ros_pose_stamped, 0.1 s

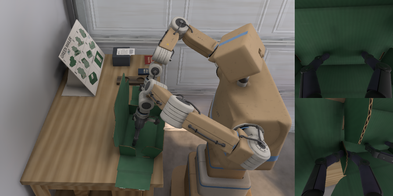R 461 -116 867, 32 26 -91, -5 96 26, 0, tips 0 -7 144, 0 6 146. L 467 27 837, 22 -1 -98, 3 100 0, 85, tips 0 55 146, 0 -46 145. Base. Camera 362 853 1825, 5 -74 -67, -100 -7 1
right_pose: {position: {x: 0.4608, y: -0.1161, z: 0.8669}, orientation: {x: -0.003, y: 0.978, z: 0.135, w: 0.162}}
right_gripper: {position: 0.0000}
right_thumb: {thumb_x: 0.0000, thumb_y: -0.0066, thumb_z: 0.1443}
right_index: {index_x: 0.0000, index_y: 0.0062, index_z: 0.1464}
left_pose: {position: {x: 0.4671, y: 0.0272, z: 0.8374}, orientation: {x: 0.014, y: 0.994, z: -0.003, w: 0.110}}
left_gripper: {position: 0.0846}
left_thumb: {thumb_x: 0.0000, thumb_y: 0.0551, thumb_z: 0.1456}
left_index: {index_x: 0.0000, index_y: -0.0461, index_z: 0.1449}
base: {forward: 0.0000, left: 0.0000, turn_left: 0.000}

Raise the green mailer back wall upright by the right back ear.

right_pose: {position: {x: 0.4589, y: -0.1163, z: 0.8613}, orientation: {x: -0.007, y: 0.978, z: 0.136, w: 0.158}}
right_thumb: {thumb_x: 0.0000, thumb_y: 0.0132, thumb_z: 0.1332}
right_index: {index_x: 0.0000, index_y: -0.0263, index_z: 0.1250}
left_pose: {position: {x: 0.4663, y: 0.0265, z: 0.8280}, orientation: {x: 0.015, y: 0.994, z: -0.003, w: 0.107}}
left_gripper: {position: 0.0842}
left_thumb: {thumb_x: 0.0000, thumb_y: 0.0499, thumb_z: 0.1462}
left_index: {index_x: 0.0000, index_y: -0.0501, index_z: 0.1463}
base: {forward: 0.0001, left: 0.0000, turn_left: 0.000}
